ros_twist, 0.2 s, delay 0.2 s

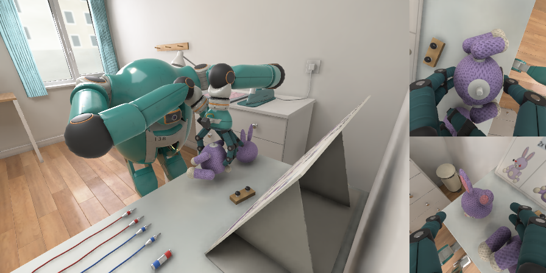R 414 106 98, 38 54 -75, 83 -56 2, 116, tips 0 -68 146, 12 65 147, -12 66 147. L 447 -6 79, 4 -18 -98, -94 -33 3, 75, tips 0 48 145, 12 -44 147, -12 -45 146. Base. Camera 855 -341 380, -74 54 -40, 61 79 -5

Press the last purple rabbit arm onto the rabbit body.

right_twist: {linear: {x: 0.003, y: 0.003, z: -0.006}, angular: {x: 0.00, y: 0.00, z: 0.00}}
right_gripper: {position: 0.116}
right_thumb: {thumb_x: 0.000, thumb_y: 0.000, thumb_z: 0.000}
right_index: {index_x: 0.000, index_y: 0.000, index_z: 0.000}
right_middle: {middle_x: 0.000, middle_y: 0.000, middle_z: 0.000}
left_twist: {linear: {x: -0.002, y: -0.001, z: -0.046}, angular: {x: 0.00, y: 0.00, z: 0.00}}
left_gripper: {position: 0.061}
left_thumb: {thumb_x: 0.000, thumb_y: 0.000, thumb_z: 0.000}
left_index: {index_x: 0.000, index_y: 0.000, index_z: 0.000}
left_middle: {middle_x: 0.000, middle_y: 0.000, middle_z: 0.000}
cmd_vel: {linear: {x: 0.000, y: 0.000}, angular: {z: 0.00}}
